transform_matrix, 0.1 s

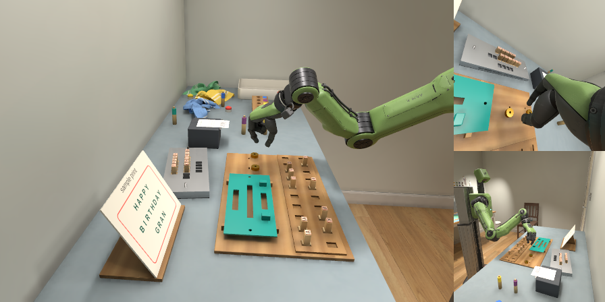R 493 -480 114, -16 -17 -97, 55 -83 6, 10, tips 15 29 124, 15 65 125, 7 43 74, -10 40 66. Base. Camera 927 273 482, -36 -83 -42, -92 38 3
matrix: 0.820 0.550 -0.158 0.493 0.525 -0.833 -0.174 -0.480 -0.228 0.060 -0.972 0.114; gripper: 0.010; thumb: 0.015 0.029 0.124; index: 0.015 0.065 0.125; middle: 0.007 0.043 0.074; ring: -0.010 0.040 0.066
base: 0.000 0.000 0.000

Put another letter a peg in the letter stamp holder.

matrix: 0.821 0.548 -0.162 0.493 0.523 -0.834 -0.176 -0.480 -0.232 0.059 -0.971 0.114; gripper: 0.011; middle: 0.006 0.043 0.074; ring: -0.010 0.041 0.065
base: -0.001 0.000 0.005
